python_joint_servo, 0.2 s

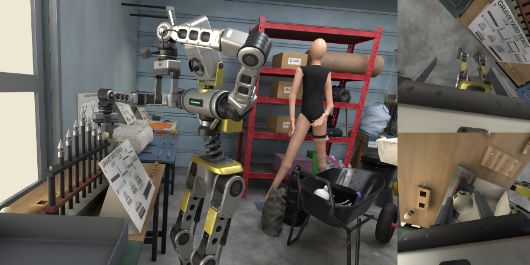R joints 79 62 -76 102 -95 96 126, 438 -311 273, 0 -1 -100, -100 -5 0, 45. L joints 146 44 -114 105 131 -97 56, 357 188 505, 0 0 -100, 0 -100 0, 110. Torso joints 467. Base. Camera 733 966 541, -55 -82 -17, -83 55 7
right.servo_j([1.376, 1.082, -1.319, 1.788, -1.652, 1.675, 2.207])
right.gripper.move(0.045)
left.servo_j([2.547, 0.760, -1.992, 1.836, 2.293, -1.695, 0.972])
left.gripper.move(0.110)
torso.move(0.467)
base.move(0.000, 0.000, 0.000)

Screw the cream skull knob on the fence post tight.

right.servo_j([1.375, 1.085, -1.321, 1.788, -1.650, 1.670, 1.760])
right.gripper.move(0.051)
left.servo_j([2.546, 0.761, -1.992, 1.839, 2.292, -1.693, 0.973])
torso.move(0.468)
